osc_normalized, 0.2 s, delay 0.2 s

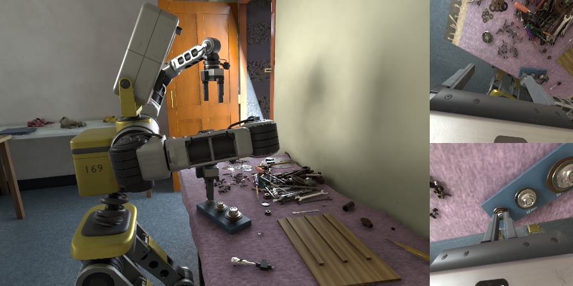R 267 31 55, 0 0 -100, 2 -100 0, 12. L 340 271 373, 0 0 -100, 31 -95 0, 110. Base. Camera 119 -818 472, 19 95 -25, 98 -21 -4

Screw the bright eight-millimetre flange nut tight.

[0.000, 0.000, 0.000, 0.000, 0.000, -0.642, 1.00, 0.000, 0.000, 0.000, 0.000, 0.000, 0.000, -1.00, 0.000, 0.000, 0.000]
